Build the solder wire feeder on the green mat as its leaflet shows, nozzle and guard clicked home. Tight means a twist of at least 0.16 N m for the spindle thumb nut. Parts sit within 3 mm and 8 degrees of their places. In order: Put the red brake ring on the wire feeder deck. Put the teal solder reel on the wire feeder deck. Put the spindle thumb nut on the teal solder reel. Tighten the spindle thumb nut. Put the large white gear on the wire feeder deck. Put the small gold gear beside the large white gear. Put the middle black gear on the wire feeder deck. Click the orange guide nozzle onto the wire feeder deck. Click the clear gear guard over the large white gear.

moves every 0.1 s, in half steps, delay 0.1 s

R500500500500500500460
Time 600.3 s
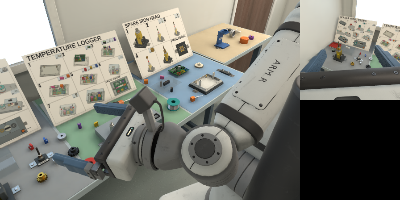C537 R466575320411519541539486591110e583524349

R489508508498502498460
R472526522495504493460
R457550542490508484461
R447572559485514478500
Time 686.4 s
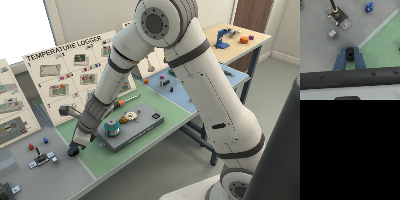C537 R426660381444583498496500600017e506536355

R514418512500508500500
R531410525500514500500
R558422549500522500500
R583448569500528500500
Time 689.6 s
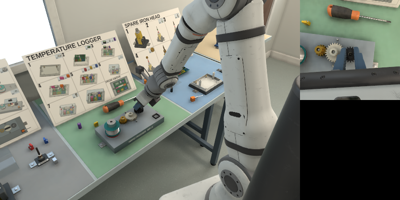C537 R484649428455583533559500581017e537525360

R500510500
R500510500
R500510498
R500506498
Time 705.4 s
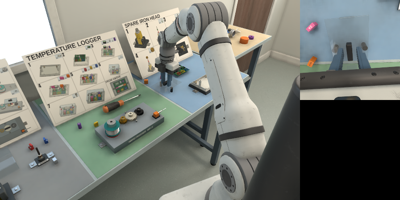C537 R517657481500600500570500429029e536554402

hold
hold
hold
hold
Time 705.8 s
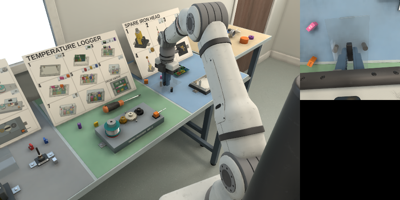C537 R517657481500600500570500429011e536554402

hold
R500474498
R499446496
R489420480
R476414460500502500500
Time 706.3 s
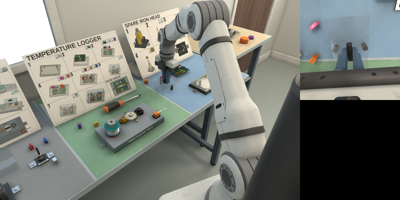C537 R517652481500600500570500429011e537552400

R456428431
R441452406500502500500
R433474393500502500500
R431484391
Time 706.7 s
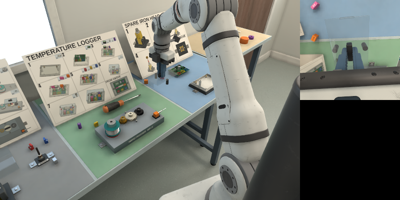C537 R509638468500600501570500428011e535540387

R431490391498502500500
R431492391498504502500
R431492391
R431492391
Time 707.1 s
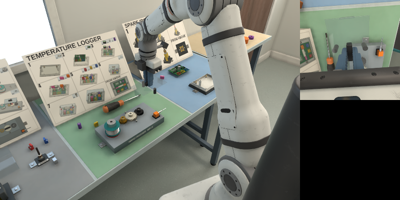C537 R494635445500600501568500427011e532532372

R436496400498502500500
R444500413
R459508435
R472516457
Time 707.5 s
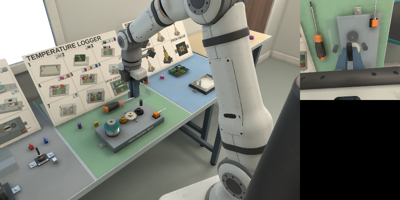C537 R481634425501600500567500426011e529528361

R487522480
R495522493
hold
R500504500
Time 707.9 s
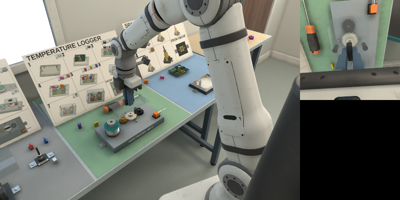C537 R477638419501600500567500426011e527528360

hold
hold
R502510502
R502522502500502500500
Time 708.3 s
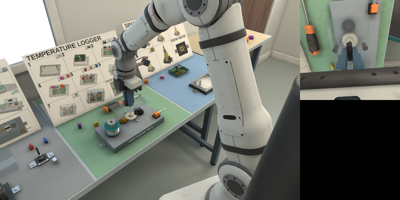C537 R477639419500600500567500426011e527528360

R502530502
R500530502
R500528500
R500526500
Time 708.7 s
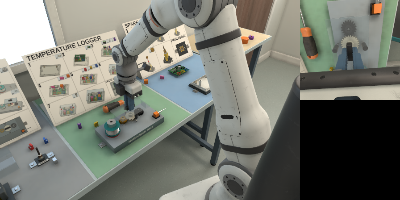C537 R477645419500600500566500425011e525529363

R500520498
R500516500
R500514500
R500514500
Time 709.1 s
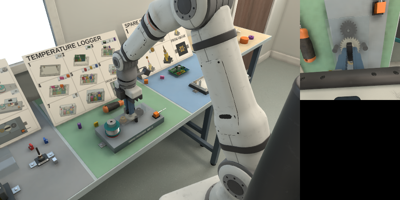C537 R477649419500600500566500425011e523531365

R500516500
R500520500
R500522500
R500522500
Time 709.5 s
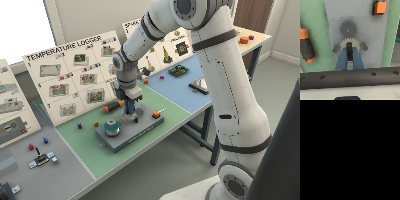C537 R477650419501600500566500425011e523531365

R500522500
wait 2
R500512500
R500504500
R500498500
R500494500
